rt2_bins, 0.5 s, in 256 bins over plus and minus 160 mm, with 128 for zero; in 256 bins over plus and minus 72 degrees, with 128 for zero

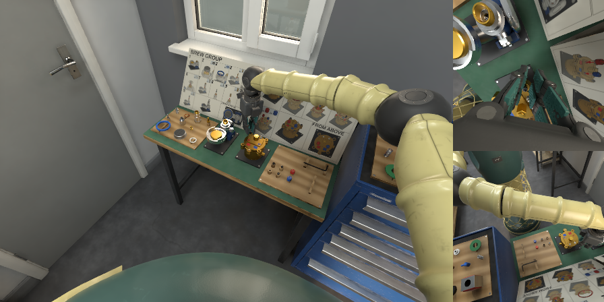R 799 281 840, 0 0 -100, 72 -69 0, 15. Camera 121 37 1473, 59 31 -74, 46 -89 0

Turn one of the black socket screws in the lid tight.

0 125 129 127 128 128 151 255
